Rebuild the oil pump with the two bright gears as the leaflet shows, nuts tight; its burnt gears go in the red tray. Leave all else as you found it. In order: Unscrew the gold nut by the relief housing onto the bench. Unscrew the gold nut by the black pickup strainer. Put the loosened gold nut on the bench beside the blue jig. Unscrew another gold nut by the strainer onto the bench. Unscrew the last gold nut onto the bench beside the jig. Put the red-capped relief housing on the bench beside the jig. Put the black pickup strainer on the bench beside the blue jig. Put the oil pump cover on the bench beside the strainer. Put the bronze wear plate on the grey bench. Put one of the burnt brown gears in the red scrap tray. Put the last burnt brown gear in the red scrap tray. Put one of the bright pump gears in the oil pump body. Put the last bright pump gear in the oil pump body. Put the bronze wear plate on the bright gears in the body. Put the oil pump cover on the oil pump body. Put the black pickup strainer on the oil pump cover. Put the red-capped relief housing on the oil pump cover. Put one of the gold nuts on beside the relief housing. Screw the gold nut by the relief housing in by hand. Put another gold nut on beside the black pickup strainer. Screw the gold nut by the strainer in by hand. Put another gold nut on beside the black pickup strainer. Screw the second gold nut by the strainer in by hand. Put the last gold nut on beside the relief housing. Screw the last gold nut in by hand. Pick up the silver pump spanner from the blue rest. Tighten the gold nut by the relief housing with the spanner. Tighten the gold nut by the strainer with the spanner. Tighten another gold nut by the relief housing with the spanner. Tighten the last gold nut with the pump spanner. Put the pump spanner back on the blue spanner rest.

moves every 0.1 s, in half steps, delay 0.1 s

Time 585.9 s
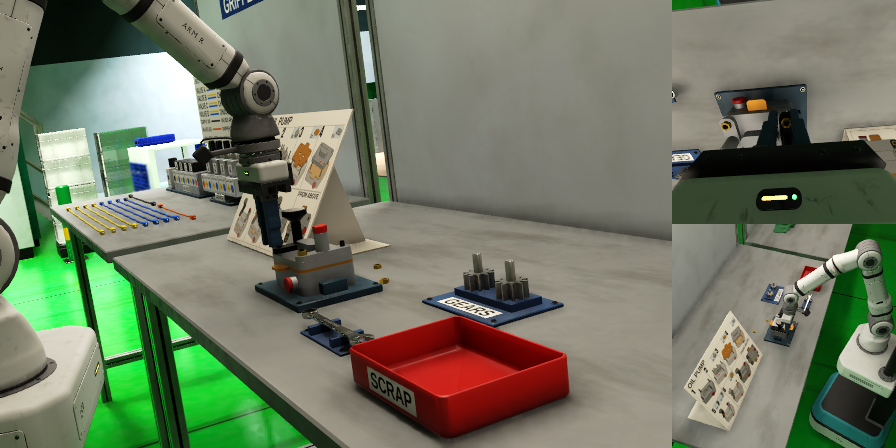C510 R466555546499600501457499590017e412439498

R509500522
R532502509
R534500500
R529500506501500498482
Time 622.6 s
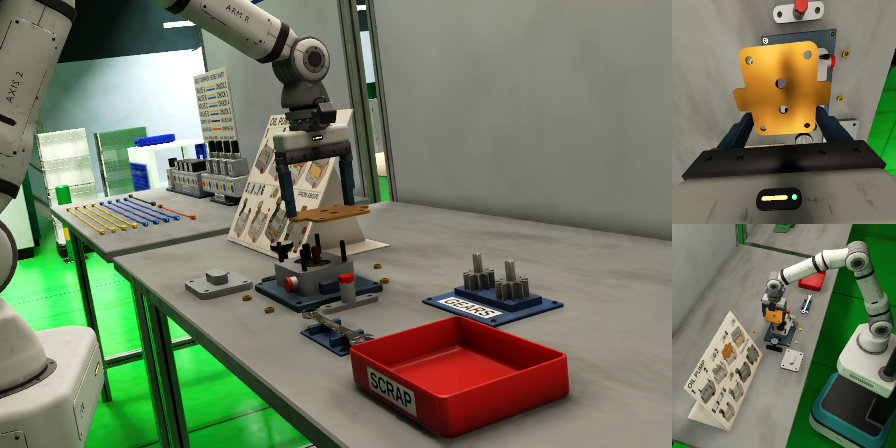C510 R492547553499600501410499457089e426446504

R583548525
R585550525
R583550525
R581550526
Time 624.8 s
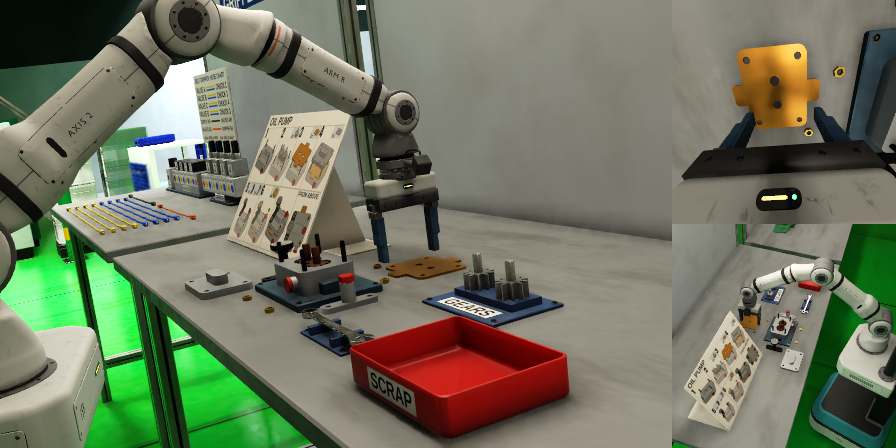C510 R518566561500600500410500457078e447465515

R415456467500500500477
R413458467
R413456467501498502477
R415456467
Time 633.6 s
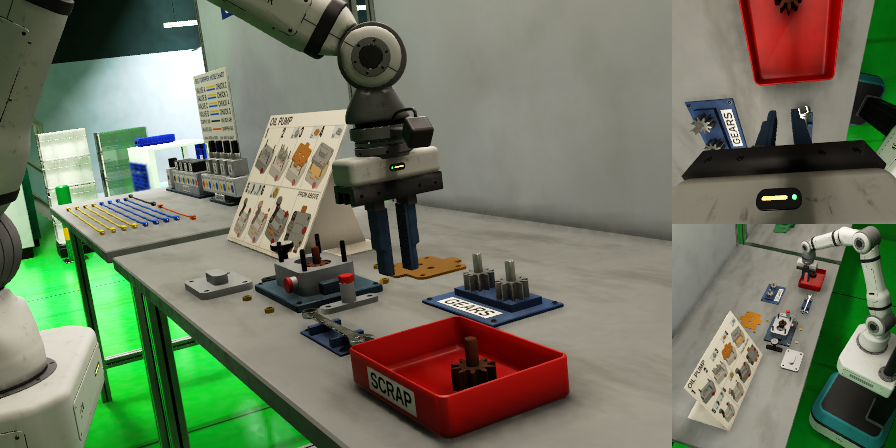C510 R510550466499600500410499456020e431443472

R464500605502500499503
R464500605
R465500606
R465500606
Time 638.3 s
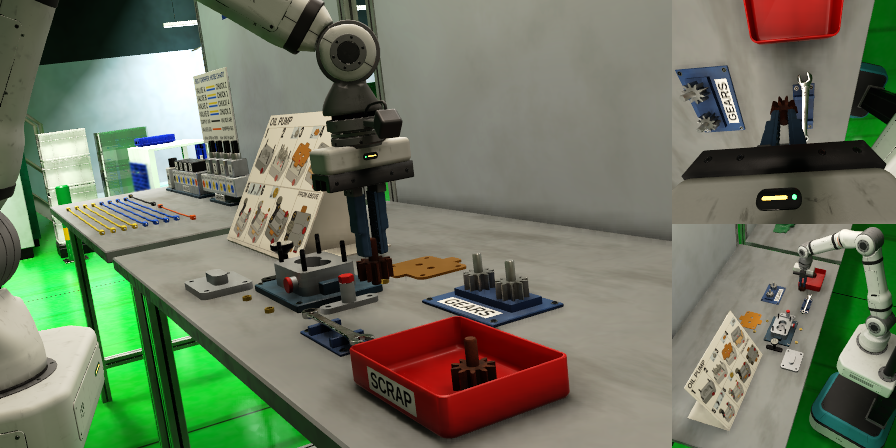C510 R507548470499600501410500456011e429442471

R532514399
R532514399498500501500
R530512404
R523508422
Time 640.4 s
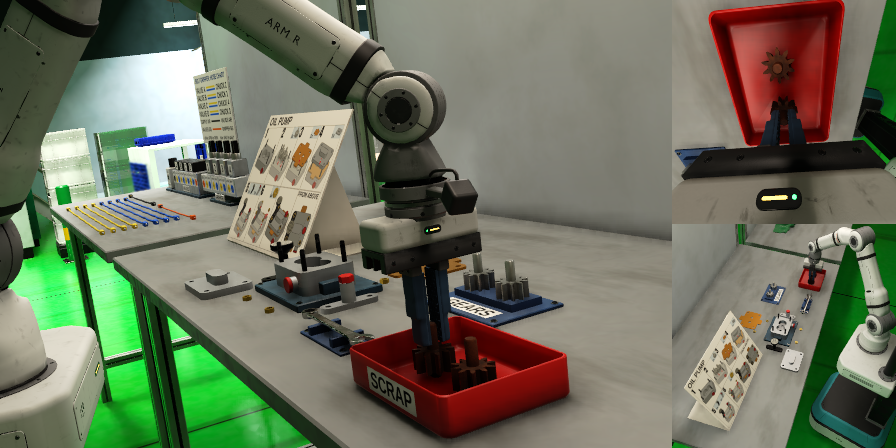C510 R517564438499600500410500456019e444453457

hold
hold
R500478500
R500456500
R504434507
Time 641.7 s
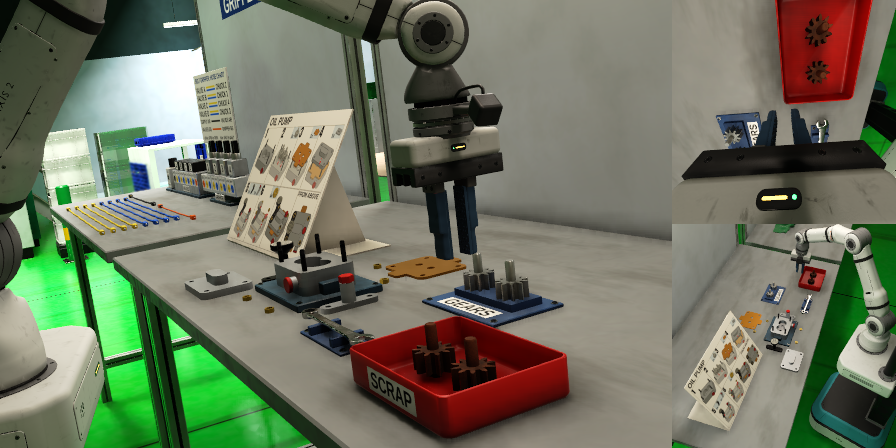C510 R530547460499600500410499456020e447454469

R556518590502500499504
R556518590
R553518587
R542524571
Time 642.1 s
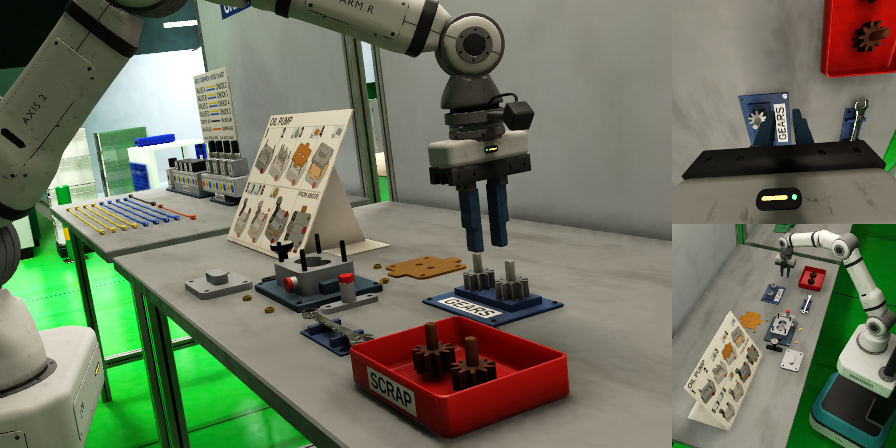C510 R542551479499600500410499456024e457463477

R529528550
R516520525
hold
R500500500
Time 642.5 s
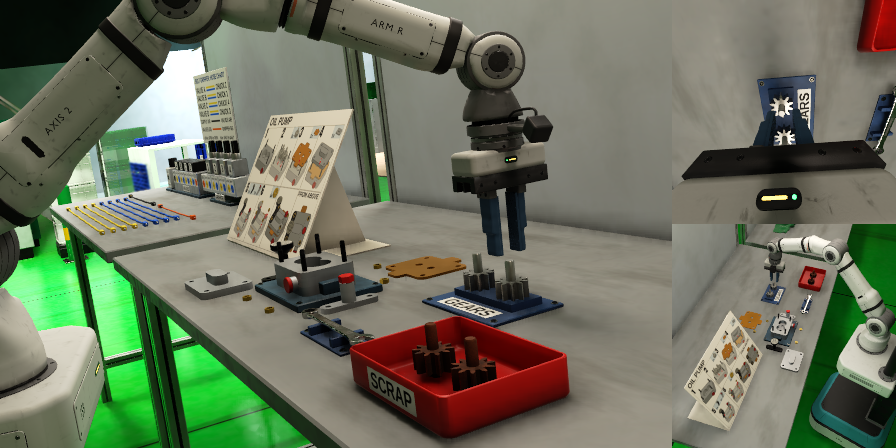C510 R547556489499600501410499456024e461468480

hold
hold
R501522504
R502542508
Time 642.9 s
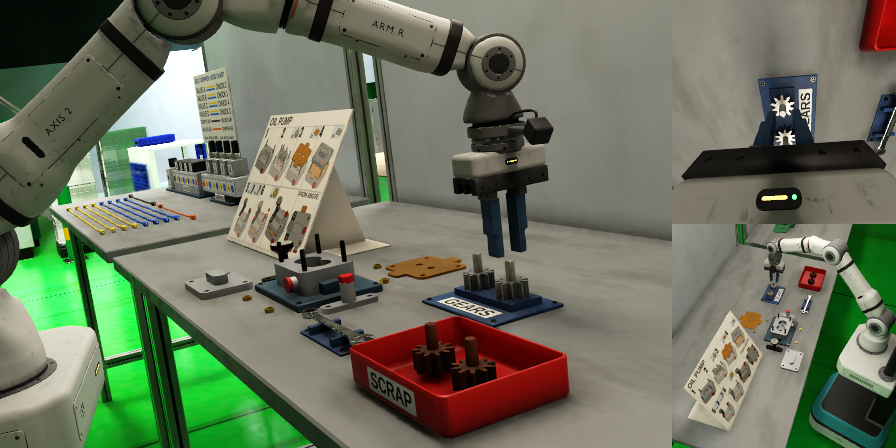C510 R548556489499600501410500456024e461468481

R502540506
R499522502
R498506499499500498500
hold
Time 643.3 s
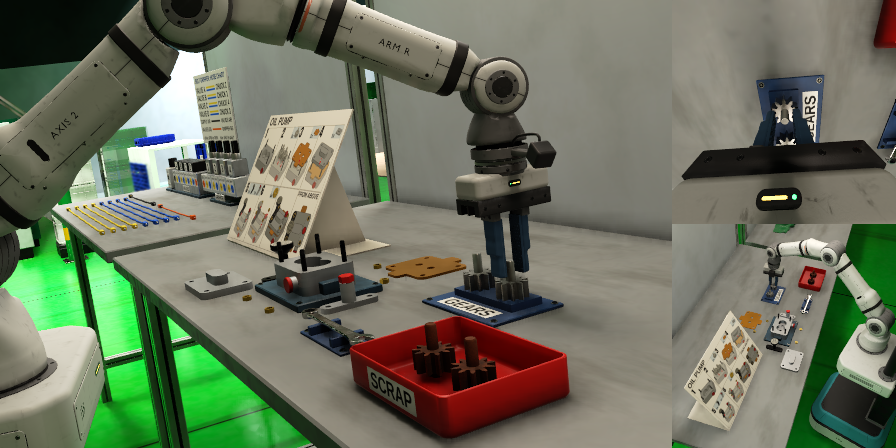C510 R548563490499600501410500456024e463470481

hold
R500498500500500500476
hold
hold
hold
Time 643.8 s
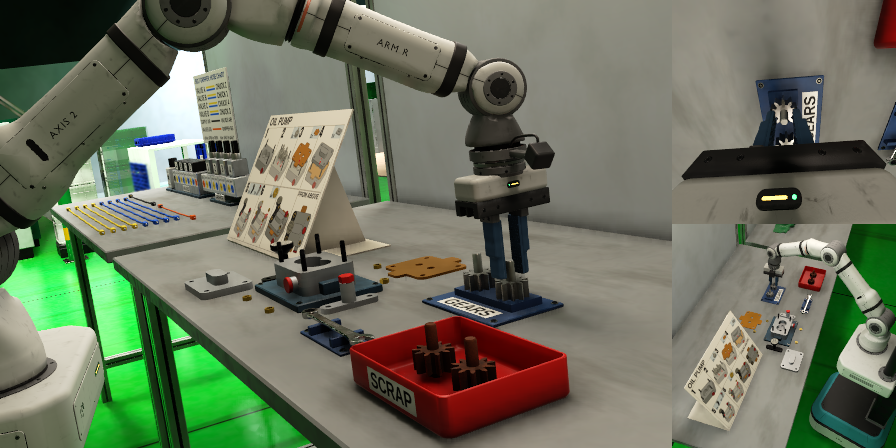C510 R548563489500600500410500456017e463470481

hold
hold
R500498500
R500488500
R498472501
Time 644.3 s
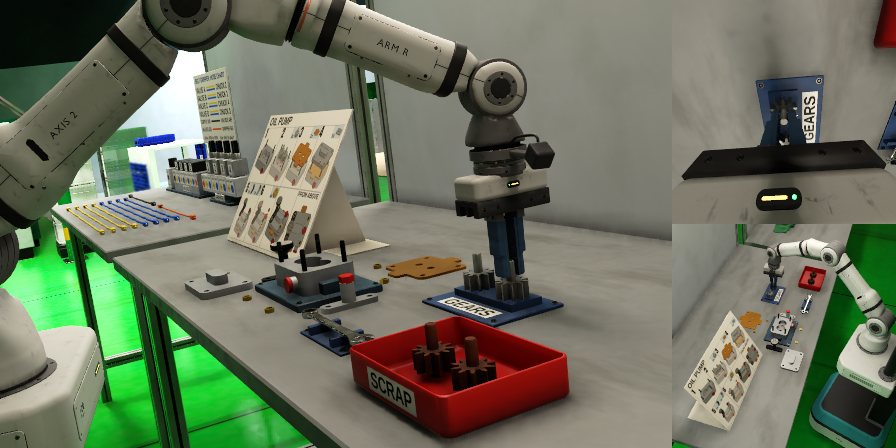C510 R548563489500600500410500456011e462470481

R497444503
R493420506
R483416513
R469430522
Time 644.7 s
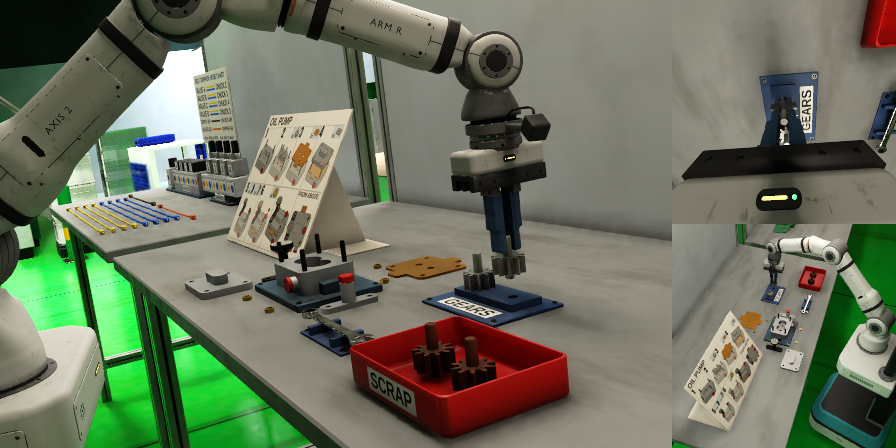C510 R547550490500600501410500456011e458464481

R455452536502500501500
R439470547
R425484558503500503500
R417494564
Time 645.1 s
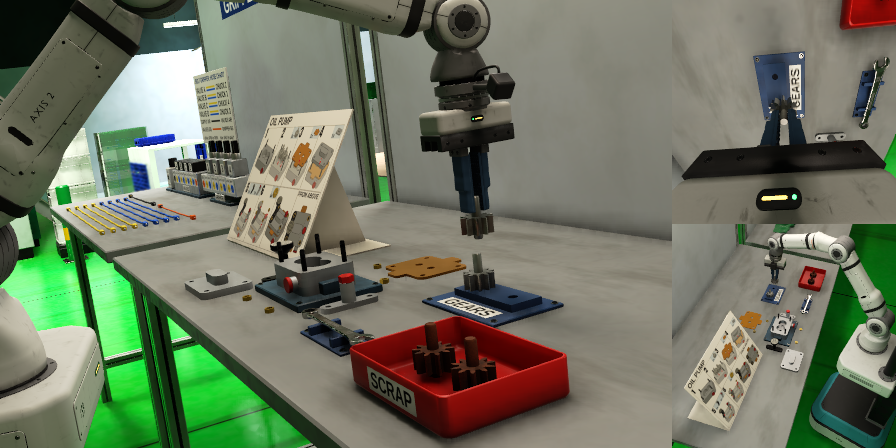C510 R536541499499600502410500456011e447455484

R416498567504500501500
R416500567504500501500
R415498565505500503500
R415500565
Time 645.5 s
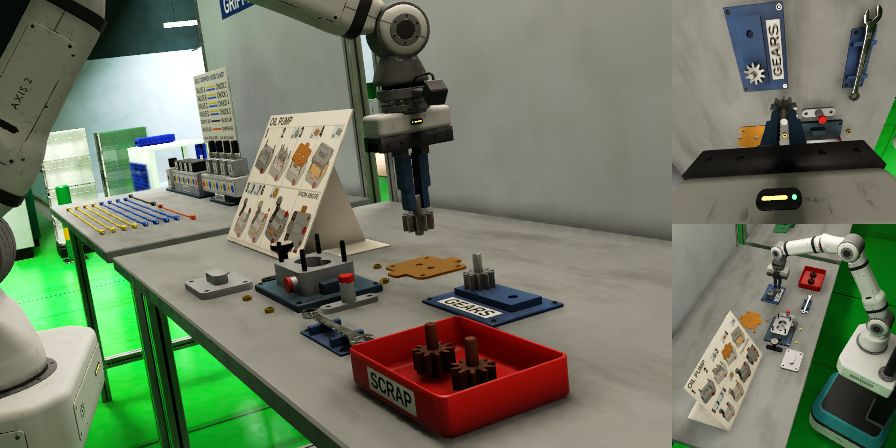C510 R517541513499600504410501456011e435447488

R415498565503500503500
R416498567505500503500
R416500567505500503500
R419504564
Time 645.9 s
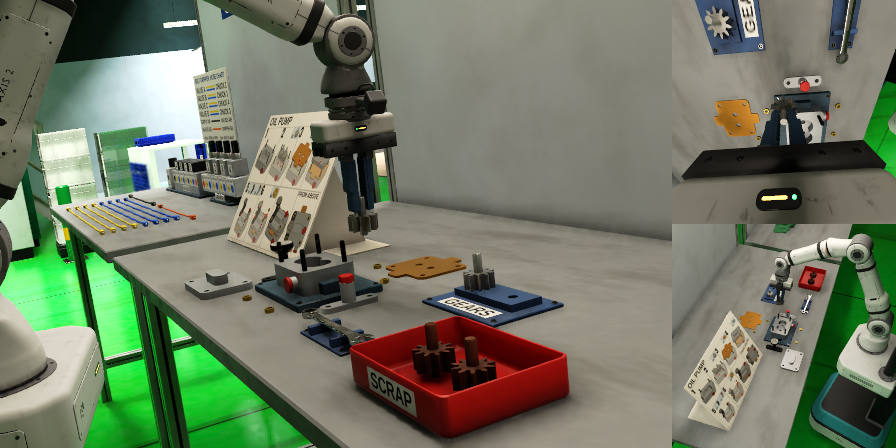C510 R499542527497600507410500456011e423441491

R431520554502500501500
R447536541
R469544524502500501500
R486540510502500501500
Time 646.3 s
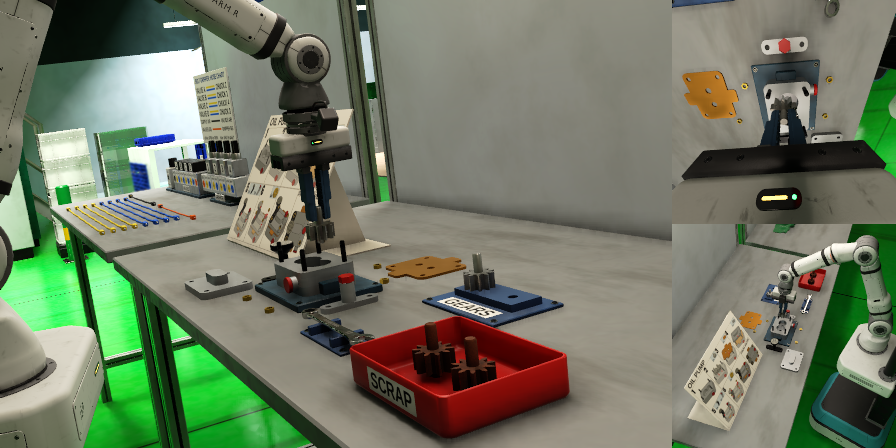C510 R486547537496600508410500456011e420440494

R496524501
R499508498
R500498500
hold
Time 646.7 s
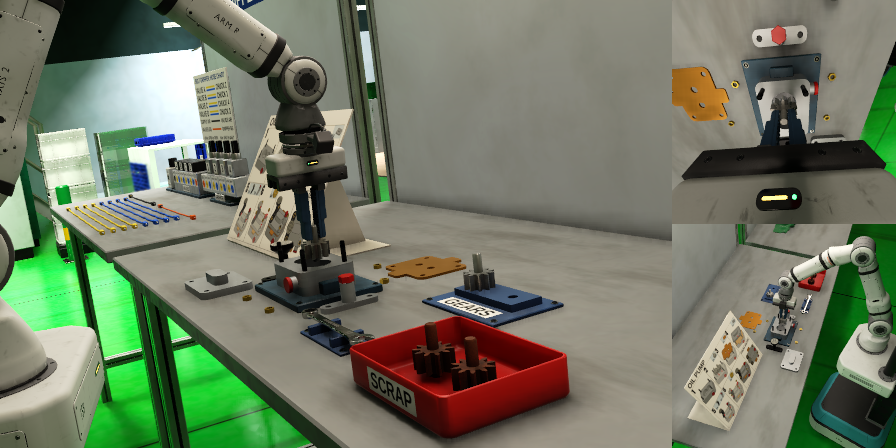C510 R485552537496599509410500456011e421441495

hold
hold
R500502500
R500506500
R499510502
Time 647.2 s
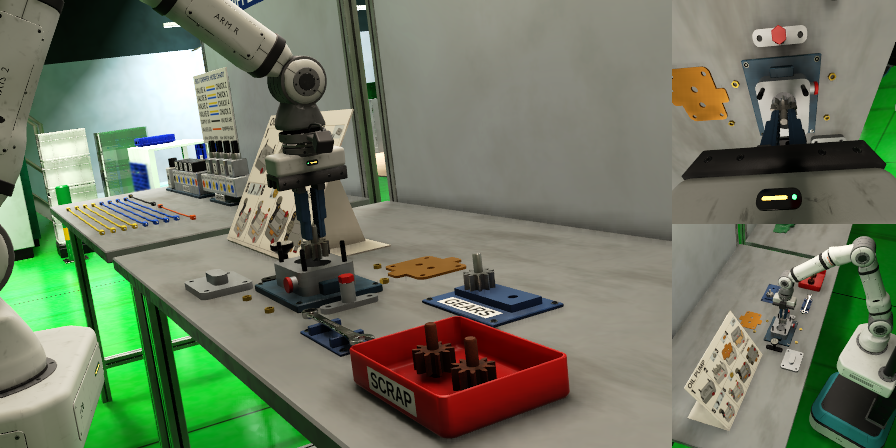C510 R485552537496600509410500456011e421441495

R499512502
R500510500
R501506498
R501502496
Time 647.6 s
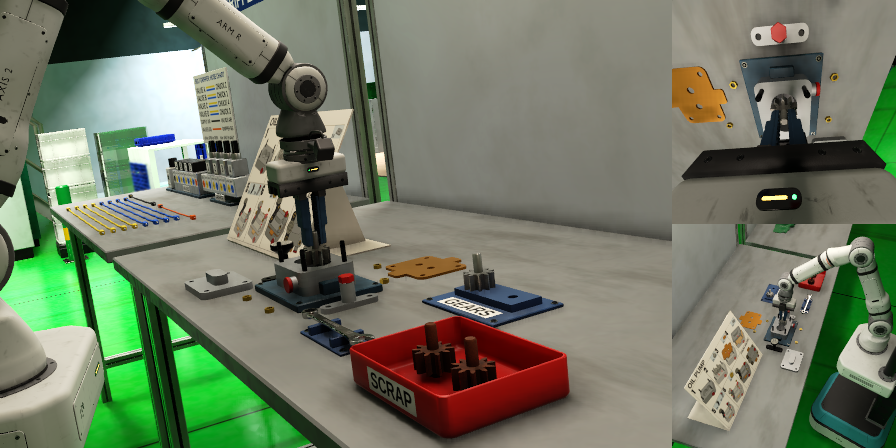C510 R485555538496600509410500456011e423442496

hold
R499502498498500501500
R500500500495500497500
R500500500493500496500
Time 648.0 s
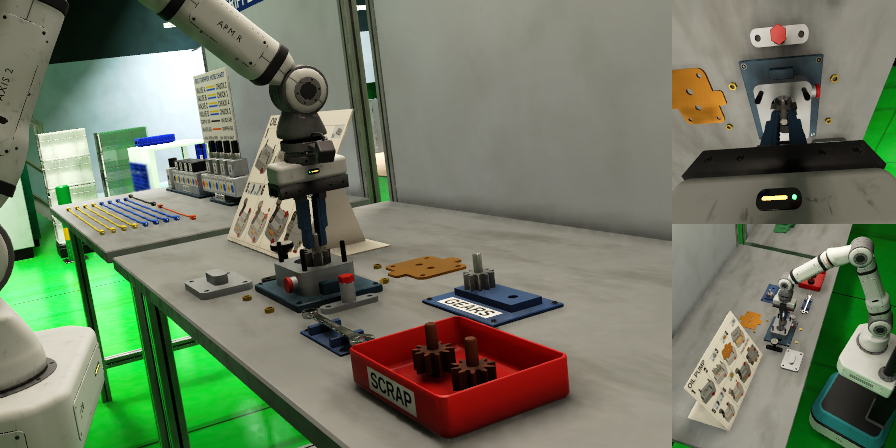C510 R485555537496600508410500456011e423442496

R501498502493500496500
R501500502493500496500
R501500502493500496500
R499500502495500497500
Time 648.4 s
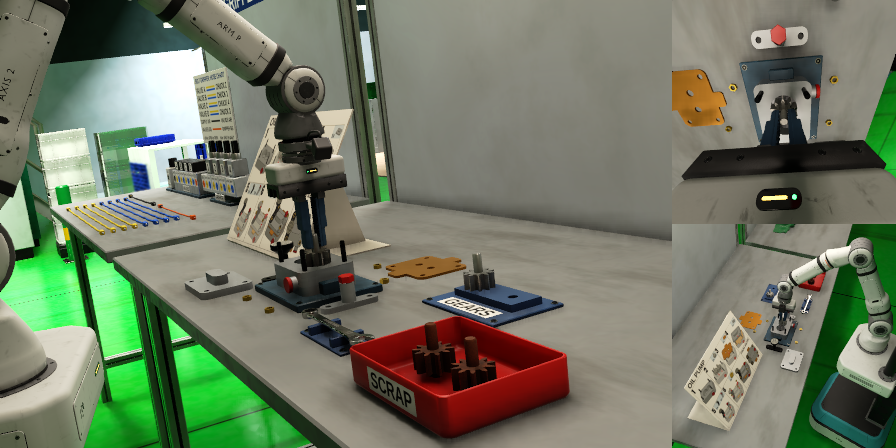C510 R484556538499600503410500456011e422442497

R499500502498500499500
hold
hold
hold
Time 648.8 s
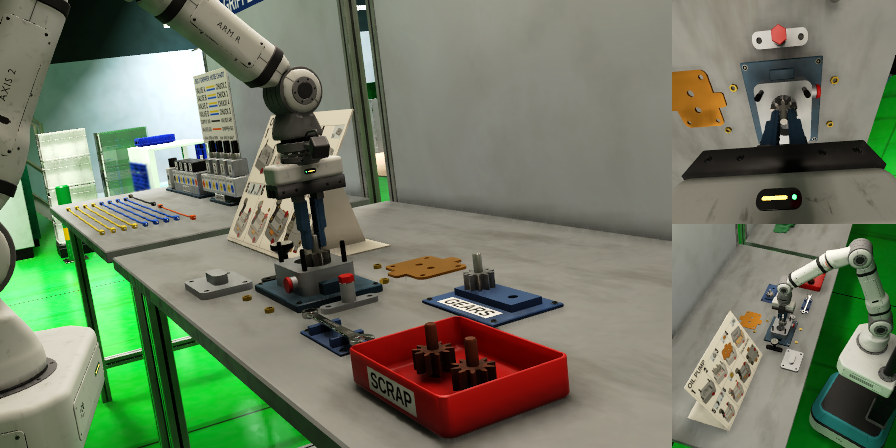C510 R484556538500600501410500456011e422442498

R500504500
R500510500
R500516500
R500518500
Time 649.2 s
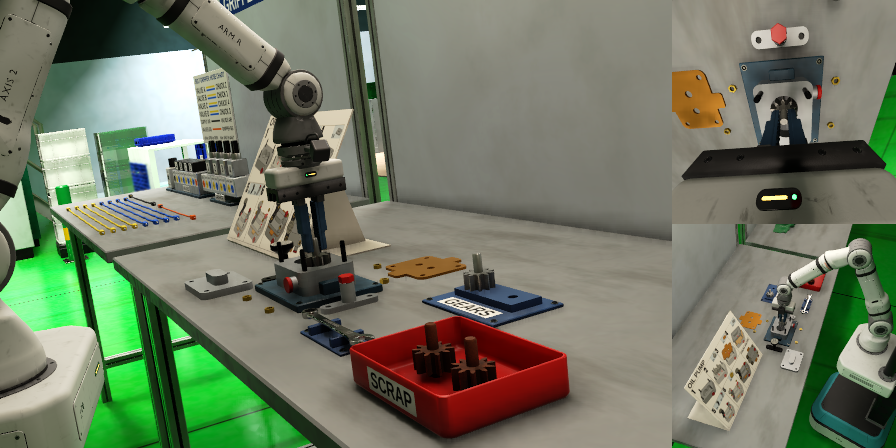C510 R484558538500600501410500456011e423443499

R500516500
R500510500
hold
R500500500500500500510
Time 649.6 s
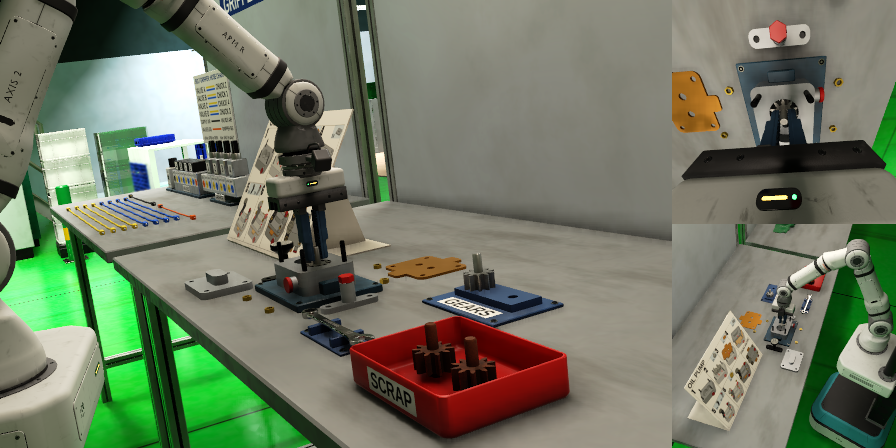C510 R484560538499600501410500456011e424444499

R500500500500500500509
hold
hold
hold
hold
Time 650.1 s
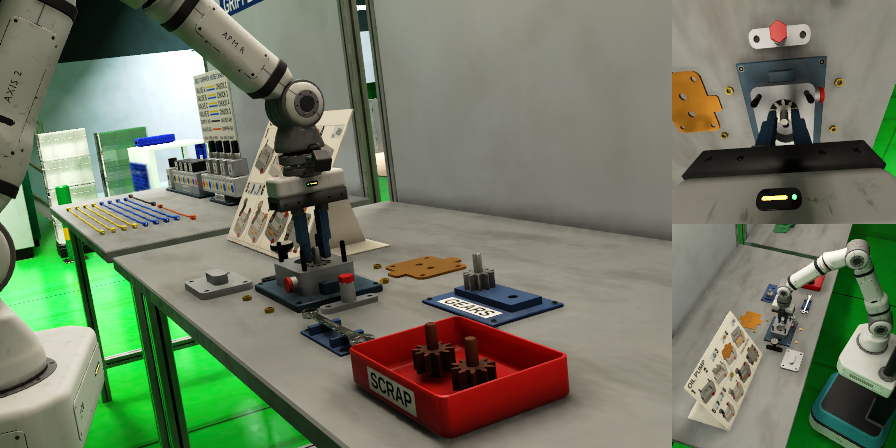C510 R484561538499600501410500456020e424444499

R500480500
R500458500
R505438496
R514430492
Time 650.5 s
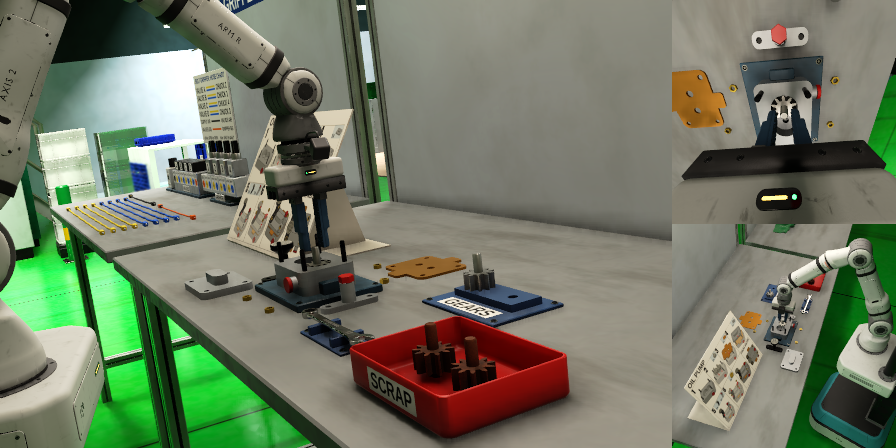C510 R485553538500600501410500456020e421442497

R528440481
R542458473
R558482464
R572498456
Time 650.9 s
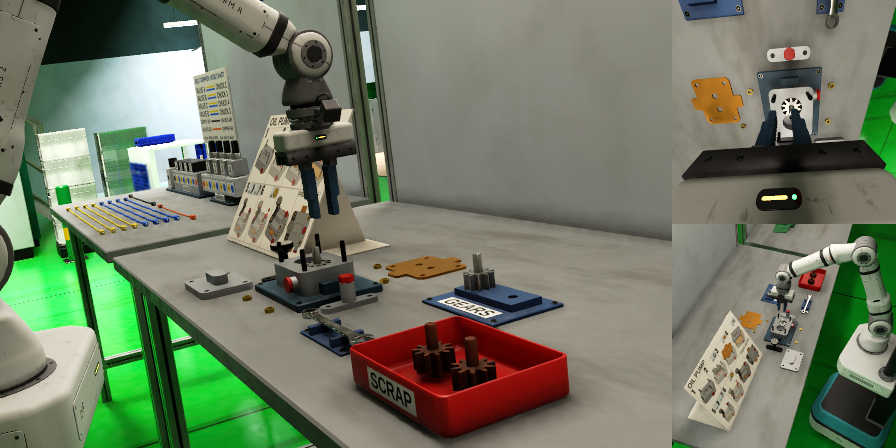C510 R493543533499600501410500456020e422441494

R579510451
R583516448499500498503
R584520446
R584520446
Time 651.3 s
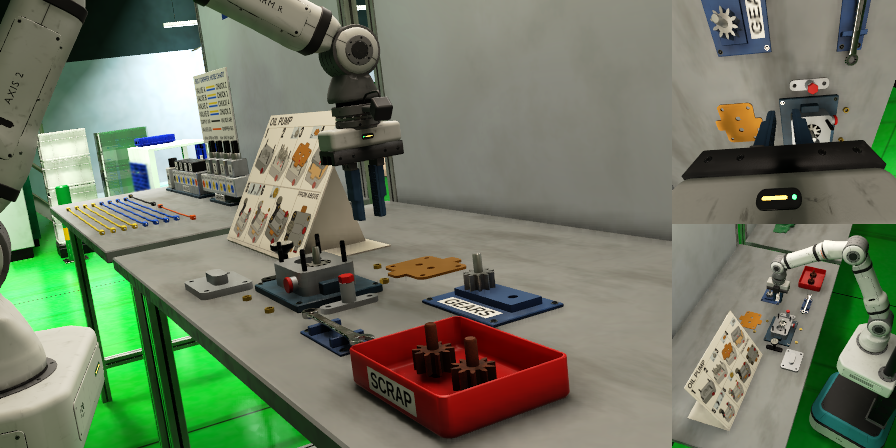C510 R511546522500600501410500456023e434447492

R585520448
R585518448
R584518446498500501500
R581520449
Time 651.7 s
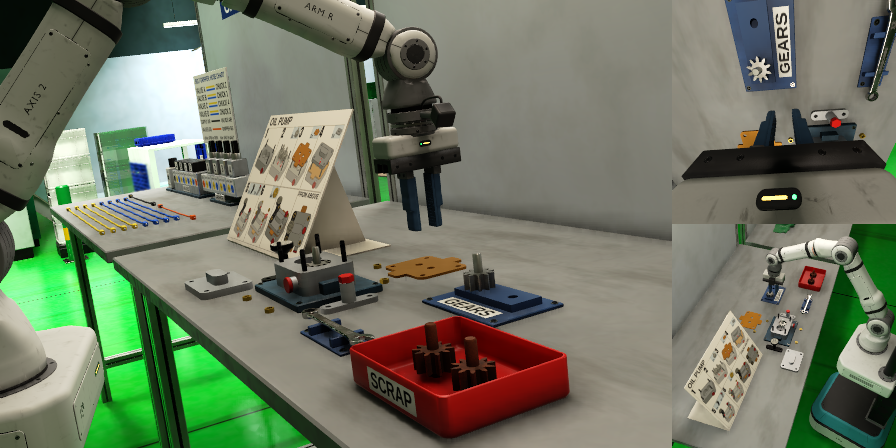C510 R529550511499600501410500456023e447456490

R563526460
R544528472
R521518487
R507508496
